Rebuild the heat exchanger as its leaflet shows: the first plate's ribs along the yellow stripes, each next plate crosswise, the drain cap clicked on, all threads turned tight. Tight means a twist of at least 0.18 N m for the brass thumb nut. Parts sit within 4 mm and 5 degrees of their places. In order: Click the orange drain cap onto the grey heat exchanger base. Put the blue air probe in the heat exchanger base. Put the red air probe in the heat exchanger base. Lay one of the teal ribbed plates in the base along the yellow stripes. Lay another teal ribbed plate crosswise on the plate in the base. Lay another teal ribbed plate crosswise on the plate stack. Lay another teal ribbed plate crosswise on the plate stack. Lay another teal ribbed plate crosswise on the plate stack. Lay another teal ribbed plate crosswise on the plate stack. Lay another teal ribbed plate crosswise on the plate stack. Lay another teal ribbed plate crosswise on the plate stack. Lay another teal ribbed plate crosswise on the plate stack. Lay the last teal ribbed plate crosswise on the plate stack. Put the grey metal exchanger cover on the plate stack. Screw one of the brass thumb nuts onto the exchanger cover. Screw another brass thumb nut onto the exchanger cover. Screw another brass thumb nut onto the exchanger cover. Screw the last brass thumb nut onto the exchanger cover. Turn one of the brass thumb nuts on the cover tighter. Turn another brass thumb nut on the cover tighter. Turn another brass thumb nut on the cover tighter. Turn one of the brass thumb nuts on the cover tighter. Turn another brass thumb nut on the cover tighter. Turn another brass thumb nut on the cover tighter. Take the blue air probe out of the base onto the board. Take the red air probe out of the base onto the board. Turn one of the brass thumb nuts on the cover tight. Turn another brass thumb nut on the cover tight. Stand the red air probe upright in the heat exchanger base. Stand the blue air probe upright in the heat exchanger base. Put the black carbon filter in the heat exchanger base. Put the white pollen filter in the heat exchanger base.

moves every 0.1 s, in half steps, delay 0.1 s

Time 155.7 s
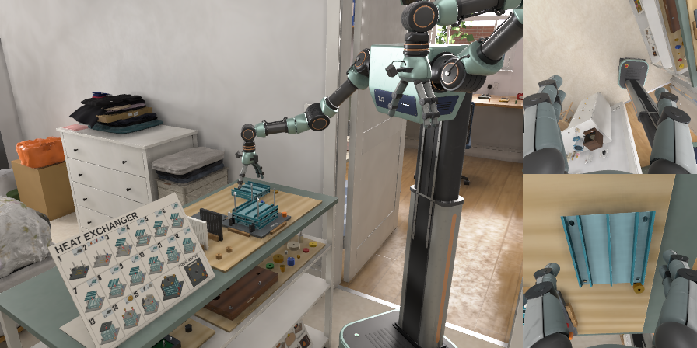C520 R481672706500600501558499581126t500419642i512580643m488579644e559597705 L592557509500600500464500593126t500575645i512426647m488426647e671485510

R502530498
R500534498
R500528500500500502500
R502514500
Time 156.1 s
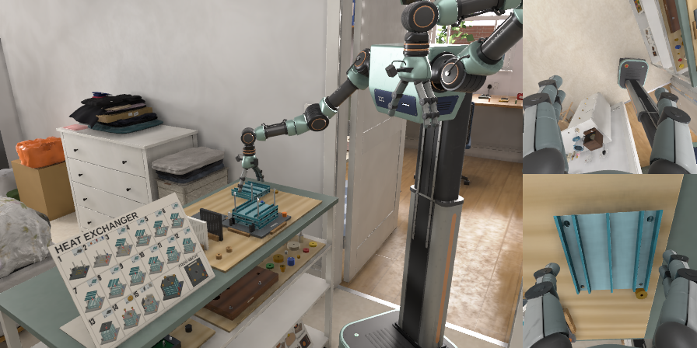C520 R481677706501600500558499582126t500419642i512580643m488579644e558597703 L592557509500600500464500593126t500575645i512426647m488426647e671485510

R504502501
hold
hold
Rt500505503i500497502m500495503
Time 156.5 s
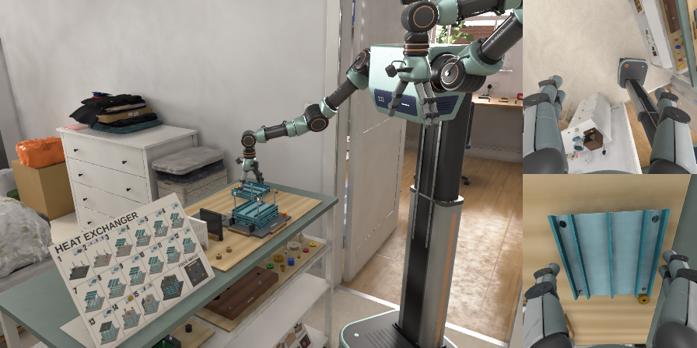C520 R481679706500600500558500581126t500419642i512580643m488579644e558597702 L592557509500600500464500593126t500575645i512426647m488426647e671485510

Ri500496502m500494503
Rt500505503i500496503m500494503
Ri500496502m500494501
R502498500t500503501i500495502m500495501
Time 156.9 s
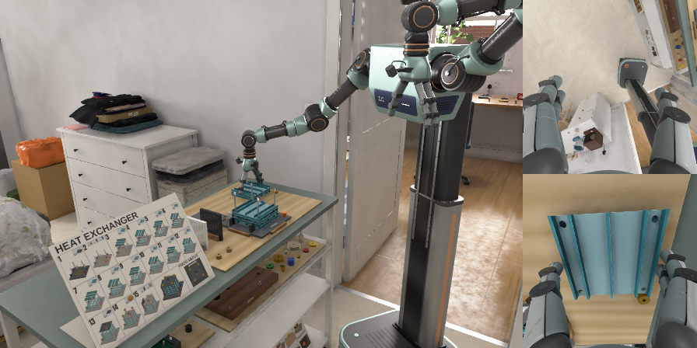C520 R481679706500600500558500581126t500423645i512577645m488575646e558597702 L592557509500600500464500593126t500575645i512426647m488426647e671485510

Rt500503500i500494501m500497500
Rt500499499m500501500
Rt500501501i500499500m500498500
Rt500508504i500495502m500493502
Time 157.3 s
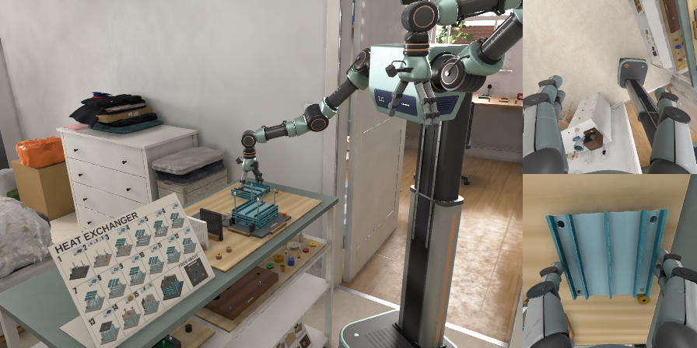C520 R481679706500600500558500581126t500424644i512572646m488572646e558597702 L592557509500600500464500593126t500575645i512426647m488426647e671485510

Rt500516506i500491503m500488503
R502492500t500519506i500487504m500486504
R503462497
R503426488i500487504m500486504
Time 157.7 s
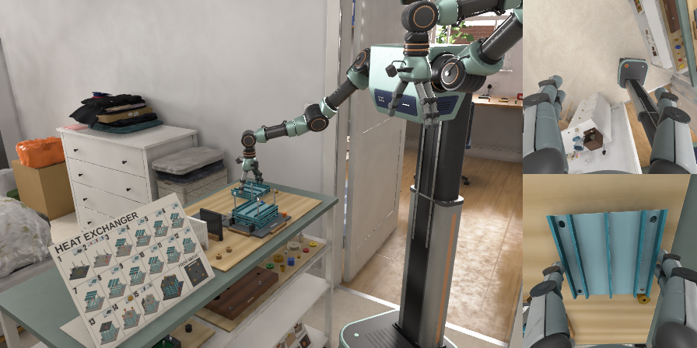C520 R481679706500600500558500581126t500426646i512571647m488571647e558597702 L592557509500600500464500593126t500575645i512426647m488426647e671485510

R507400469
R508390444
R512404419
R513426396
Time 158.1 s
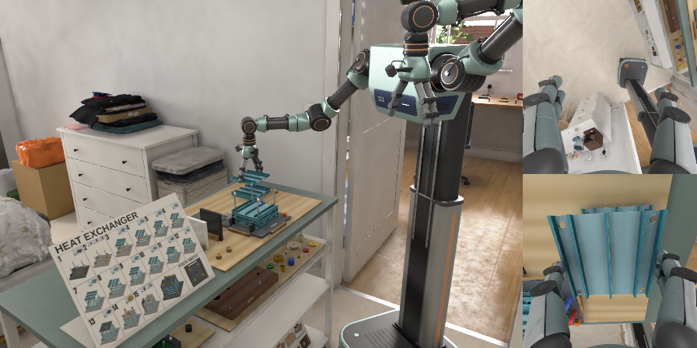C520 R482659699499600501558500581126t500426646i512571647m488570647e562598707 L592557509500600500464500593126t500575645i512426647m488426647e671485510

R511446386
R511456377
R514462374
R515464376
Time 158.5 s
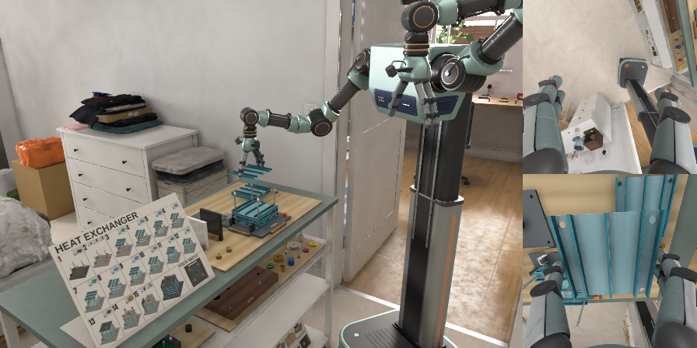C520 R484647675499600501558500581126t500426646i512571647m488570647e560602694 L592557509500600500464500593126t500575645i512426647m488426647e671485510

R514466380
R513470376
R513486376498498500500
R513508386
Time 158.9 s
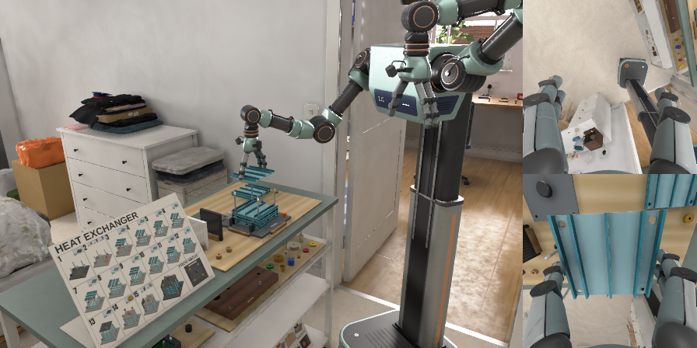C520 R487640648500600500558500581126t500426646i512571647m488570647e559604672 L592557509500600500464500593126t500575645i512426647m488426647e671485510

R509534420
R505548458
R505534489
R504512501
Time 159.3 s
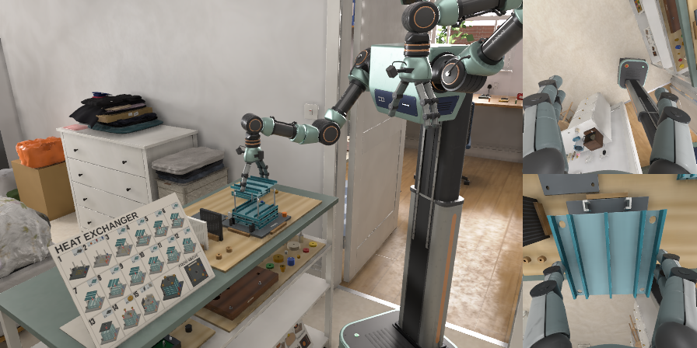C520 R488646629500600500557500582126t500426646i512571647m488570647e561602658 L592557508500600500464500593126t500575645i512426647m488426647e671485510

hold
hold
hold
hold
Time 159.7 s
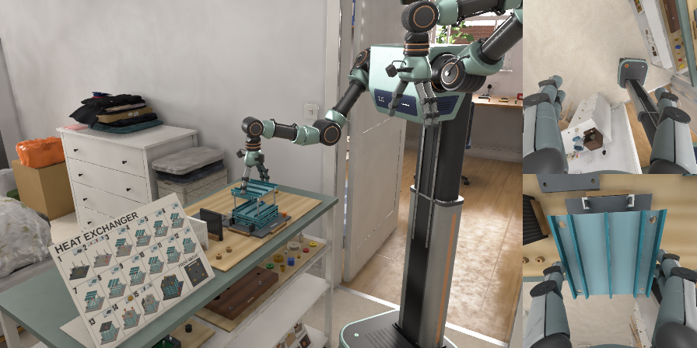C520 R489647629500600500557500582126t500426646i512571647m488570647e562603657 L592557509500600500464500593126t500575645i512426647m488426647e671485510

R499498504
hold
R501498504
hold
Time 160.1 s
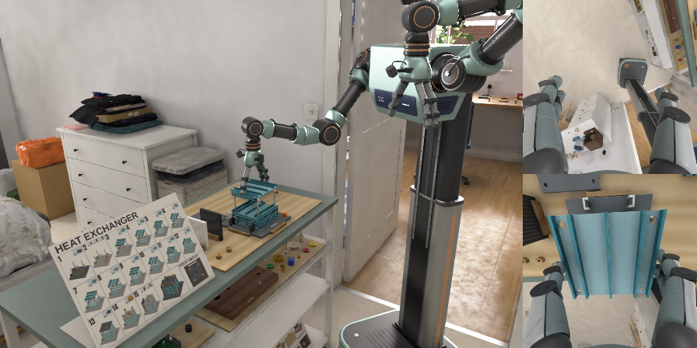C520 R488647629500600500557500582126t500426646i512571647m488570647e561603658 L592557508500600500464500593126t500575645i512426647m488426647e671485510

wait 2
R501500504
R503502505
R503504505
R501506504
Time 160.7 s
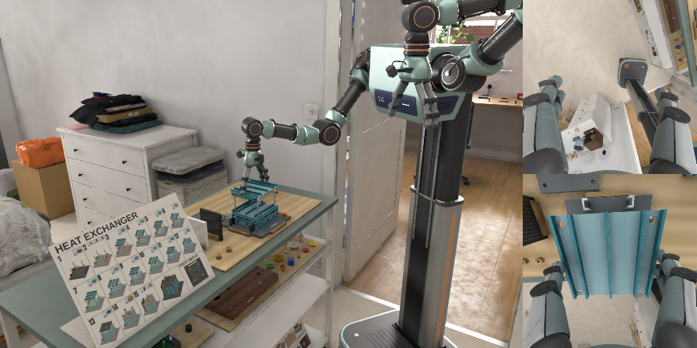C520 R488648629500600500557500582126t500426646i512571647m488570647e562603658 L592557508500600500464500593126t500575645i512426647m488426647e671485510

R501508504
R502508502t500516504i500487503m500485503
R502508500
R502508500
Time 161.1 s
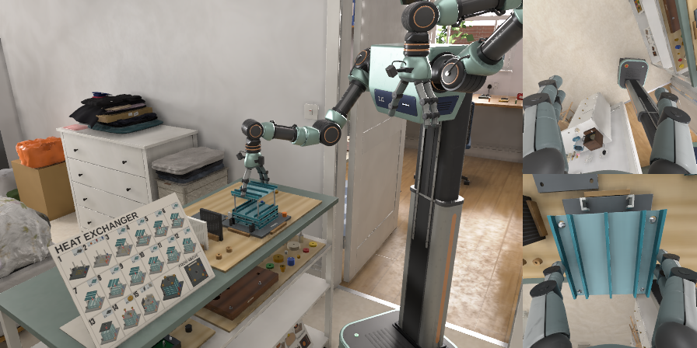C520 R488650629500600500557500582126t500426646i512571647m488570647e562603658 L592557508500600500464500593126t500575645i512426647m488426647e671485510

R502510502
R502510502
R502508502
R502498502
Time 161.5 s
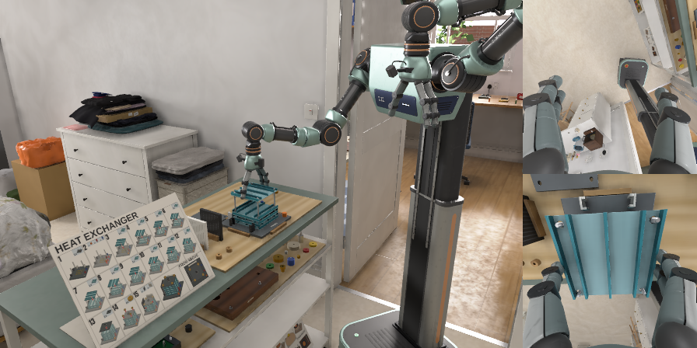C520 R488652629500600500557500582126t500425645i512570647m488570647e562603658 L592557508500600500464500593126t500575645i512426647m488426647e671485510

hold
hold
hold
hold
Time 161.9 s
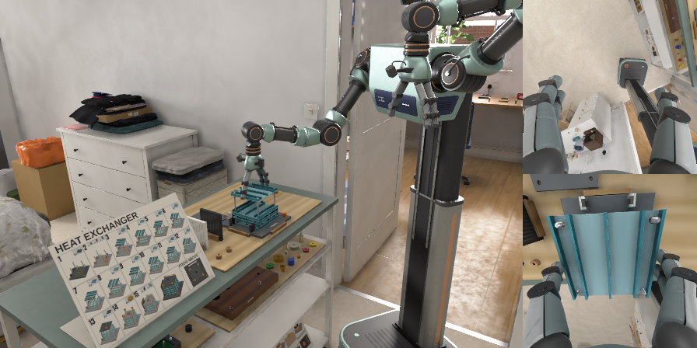C520 R488652629500600500557500582126t500425645i512570647m488570647e562603658 L592557508500600500464500593126t500575645i512426647m488426647e671485510

R503496503
hold
R501496504
R499498504
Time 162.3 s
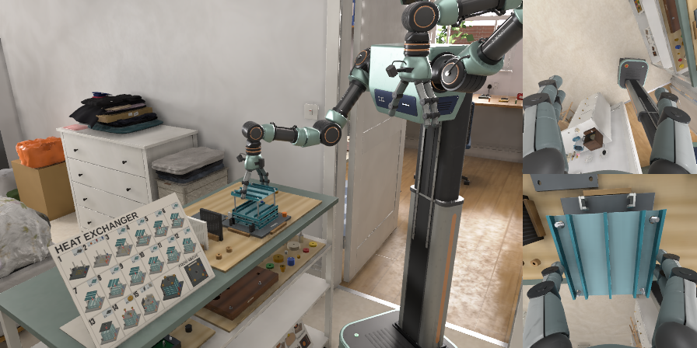C520 R489652629500600500557500582126t500425645i512570647m488570647e562603658 L592557508500600500464500593126t500575645i512426647m488426647e671485510

R499504504
R502508502
hold
hold
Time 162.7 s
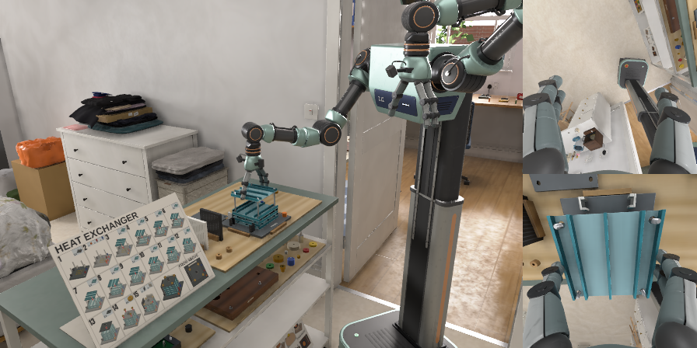C520 R488653629500600500557500582126t500425645i512570647m488570647e562603659 L592557508500600500464500593126t500575645i512426647m488426647e671485510

R502502502
R502528502
R502556502
R501564504
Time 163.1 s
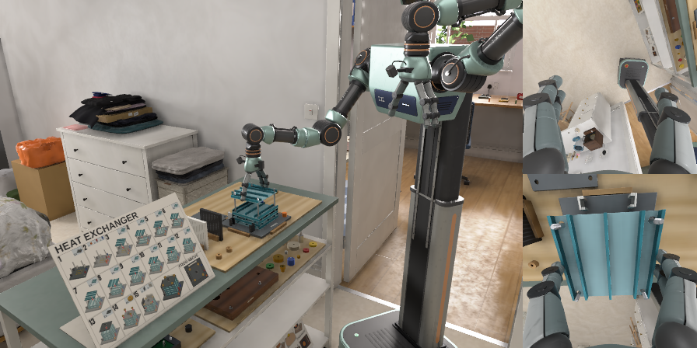C520 R488656629500600500557500582126t500425645i512570647m488570647e562604659 L592557508500600500464500593126t500575645i512426647m488426647e671485510

R501554504
R502530502
hold
hold
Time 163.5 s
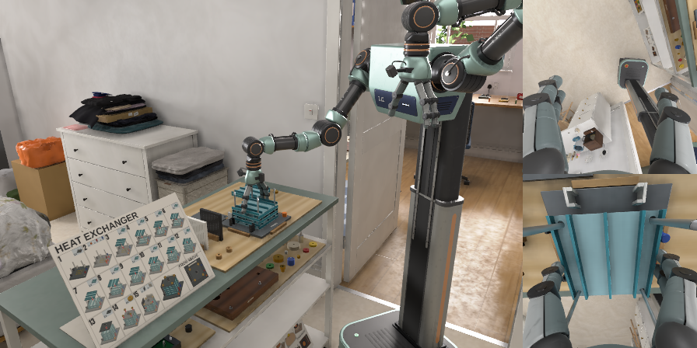C520 R488667630500600500557500582126t500425645i512570647m488570647e562604659 L592557508500600500464500593126t500575645i512426647m488426647e671485510

Rt500513504i500492502m500490503
Rt500504502i500497501m500497501
Rt500499500i500501500m500501500
Rt500498499i500502500m500502500
Rt500497499i500503500m500503500
Rt500496498i500504499m500504500
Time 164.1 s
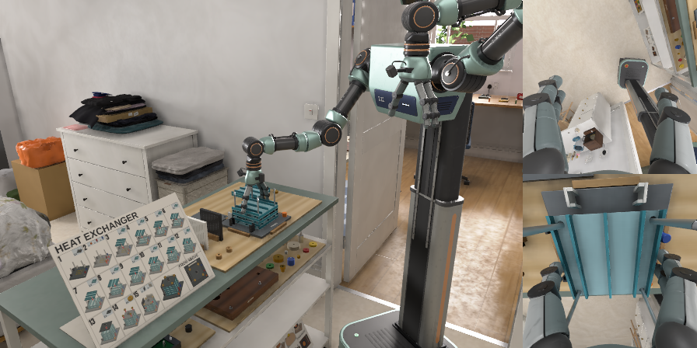C520 R488667630500600500557500582126t500423644i512572647m488572646e563604659 L592557508500600500464500593126t500575645i512426647m488426647e671485510

Rt500495497i500506497m500507497
Rt500498498i500505497
hold
Ri500502499
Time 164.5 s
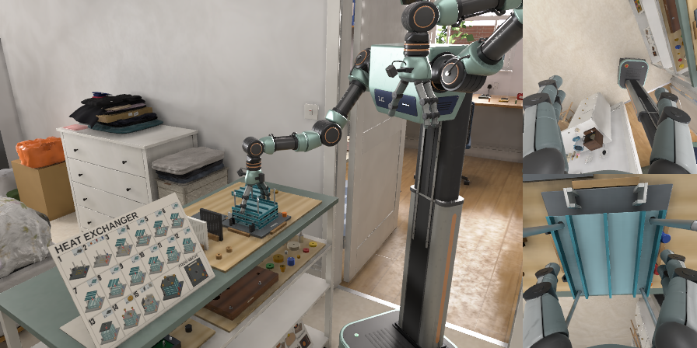C520 R488667630500600500557500582126t500419642i512578644m488578644e563604659 L592557508500600500464500593126t500575645i512426647m488426647e671485510

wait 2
R502496502i500501500
R502480502
R501460506
R499450533
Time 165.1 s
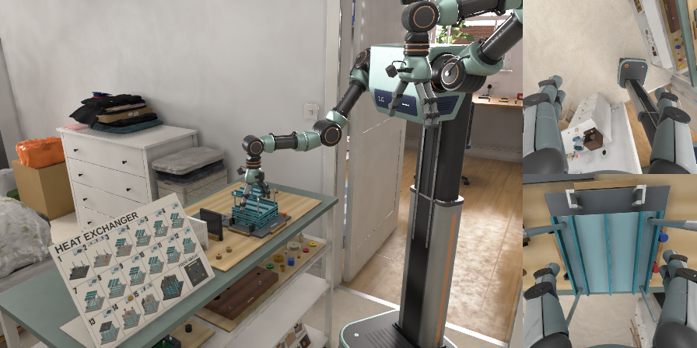C520 R488664630500600500557500582126t500419642i512580643m488580643e563604659 L592557508500600500464500593126t500575645i512426647m488426647e671485510

R498452565
R493478595
R489506614
R491520625
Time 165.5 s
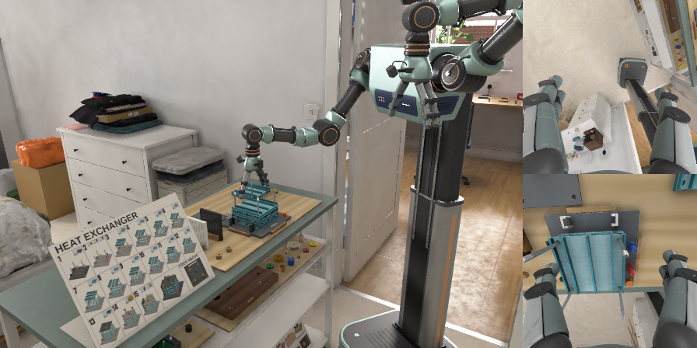C520 R487658645500600500557500582126t500419642i512580644m488580643e563606668 L592557508500600500464500593126t500575645i512426647m488426647e671485510

R489522623
R490522619
R492522619
R491520617
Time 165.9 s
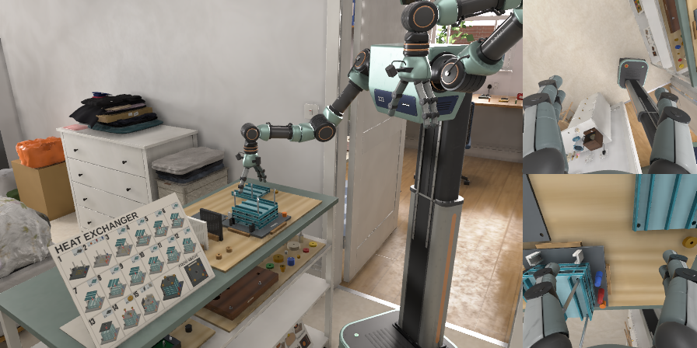C520 R484663671500600500557500582126t500419642i512580644m488580643e562605687 L592557509500600500464500593126t500575645i512426647m488426647e671485510

R490522621502502500500
R491524617
R491526613
R494532581
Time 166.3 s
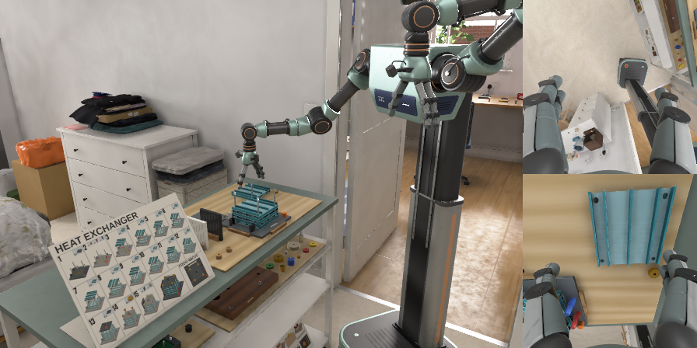C520 R482668697500600500558500581126t500419642i512580644m488580643e561600702 L592557509500600500464500593126t500575645i512426647m488426647e671485510

R497536551
R501524523
R501506506
hold
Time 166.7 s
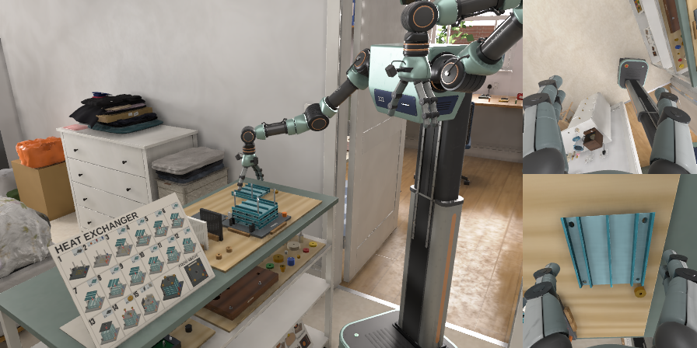C520 R481675707500600500558500581126t500419642i512580644m488580643e559597704 L592557509500600500464500593126t500575645i512426647m488426647e671485510

hold
hold
hold
R502498498
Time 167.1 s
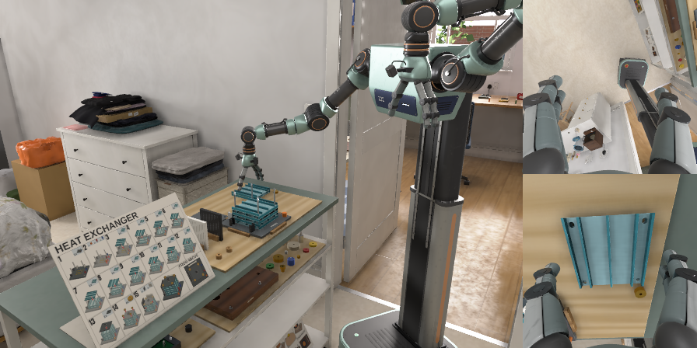C520 R481674707500600500558500581126t500419642i512580644m488580643e559597704 L592557509500600500464500593126t500575645i512426647m488426647e671485510

hold
hold
hold
R504514499
R504530499
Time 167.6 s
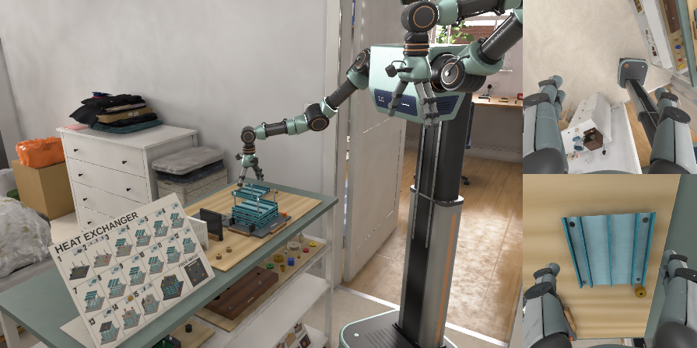C520 R481674707500600500558500581126t500419642i512580644m488580643e559597704 L592557509500600500464500593126t500575645i512426647m488426647e671485510

R502532498
R502526500
R502514500
hold
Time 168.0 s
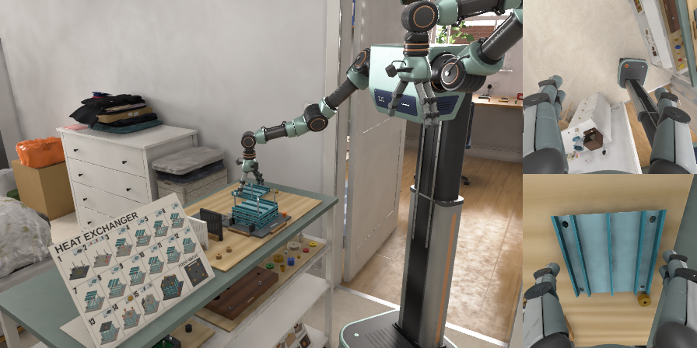C520 R481681706500600500558500581126t500419642i512580644m488580643e557597701 L592557509500600500464500593126t500575645i512426647m488426647e671485510

hold
hold
Rt500504503i500493503m500496502
Rt500505503m500495503
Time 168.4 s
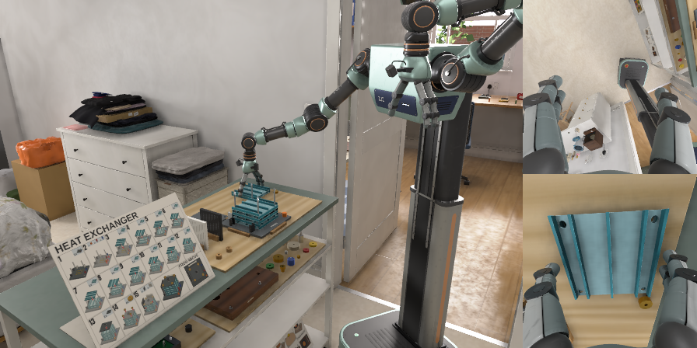C520 R481682706500600500558500581126t500419642i512580644m488579643e557597701 L592557509500600500464500593126t500575645i512426647m488426647e671485510

Rt500505503i500493503
Rt500504502i500496501m500496502
R502498500i500494500m500495501
Rt500503500i500497500m500495500
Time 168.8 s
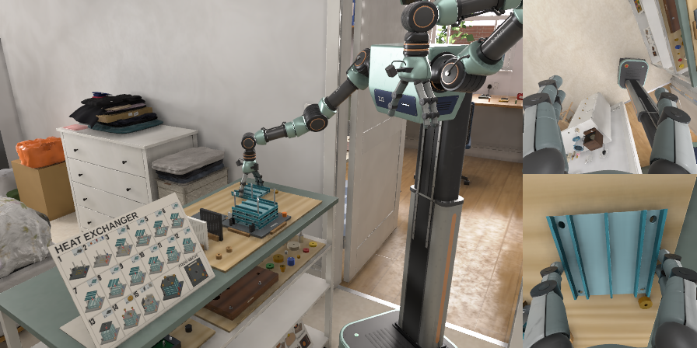C520 R481682706500600500558500581126t500424645i512573646m488574646e557597701 L592557509500600500464500593126t500575645i512426647m488426647e671485510

Rt500499499i500501500m500495500
Rt500504502i500496502m500498501
Rt500511504i500491503m500494503
Rt500518506i500486503m500489504
